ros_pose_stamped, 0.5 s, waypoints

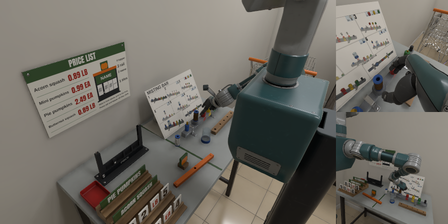R 433 -405 155, 49 14 -86, 28 -96 0, 56, tips 15 11 124, 23 83 125, 6 82 125, -10 40 66, -22 39 60. Base. Camera -9 523 833, 49 -66 -57, -80 -60 0
pose: {position: {x: 0.4325, y: -0.4051, z: 0.1552}, orientation: {x: -0.954, y: -0.138, z: -0.262, w: 0.038}}
gripper: {position: 0.0560}
thumb: {thumb_x: 0.0148, thumb_y: 0.0113, thumb_z: 0.1243}
index: {index_x: 0.0234, index_y: 0.0826, index_z: 0.1253}
middle: {middle_x: 0.0060, middle_y: 0.0822, middle_z: 0.1254}
ring: {ring_x: -0.0098, ring_y: 0.0404, ring_z: 0.0656}
little: {little_x: -0.0215, little_y: 0.0394, little_z: 0.0598}
base: {forward: 0.0000, left: 0.0000, turn_left: 0.000}

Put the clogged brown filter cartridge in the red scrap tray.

pose: {position: {x: 0.4472, y: -0.4001, z: 0.1399}, orientation: {x: -0.954, y: -0.139, z: -0.262, w: 0.038}}
gripper: {position: 0.0442}
thumb: {thumb_x: 0.0153, thumb_y: 0.0190, thumb_z: 0.1238}
index: {index_x: 0.0233, index_y: 0.0771, index_z: 0.1253}
middle: {middle_x: 0.0060, middle_y: 0.0771, middle_z: 0.1249}
ring: {ring_x: -0.0097, ring_y: 0.0404, ring_z: 0.0653}
little: {little_x: -0.0213, little_y: 0.0392, little_z: 0.0593}
base: {forward: 0.0001, left: -0.0005, turn_left: 0.000}
